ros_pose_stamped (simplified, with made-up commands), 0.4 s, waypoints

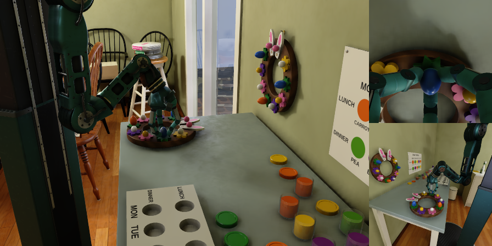R 235 212 55, 0 0 -100, -99 -17 0, 20, tips 0 -19 151, 16 10 151, -15 9 151. Base. Camera 713 -779 521, -35 86 -37, 93 36 -2
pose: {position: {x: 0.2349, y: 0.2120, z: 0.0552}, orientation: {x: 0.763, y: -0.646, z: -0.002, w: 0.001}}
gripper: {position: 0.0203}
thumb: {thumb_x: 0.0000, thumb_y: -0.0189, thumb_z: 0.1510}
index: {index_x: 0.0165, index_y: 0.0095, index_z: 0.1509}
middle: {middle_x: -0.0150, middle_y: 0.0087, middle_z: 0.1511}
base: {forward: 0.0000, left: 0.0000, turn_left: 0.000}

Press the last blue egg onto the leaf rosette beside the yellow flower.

pose: {position: {x: 0.2340, y: 0.2116, z: 0.0572}, orientation: {x: 0.763, y: -0.646, z: -0.003, w: 0.001}}
gripper: {position: 0.0051}
thumb: {thumb_x: 0.0000, thumb_y: 0.0039, thumb_z: 0.1387}
index: {index_x: -0.0121, index_y: -0.0070, index_z: 0.1311}
middle: {middle_x: 0.0129, middle_y: -0.0073, middle_z: 0.1307}
base: {forward: -0.0001, left: 0.0000, turn_left: 0.000}
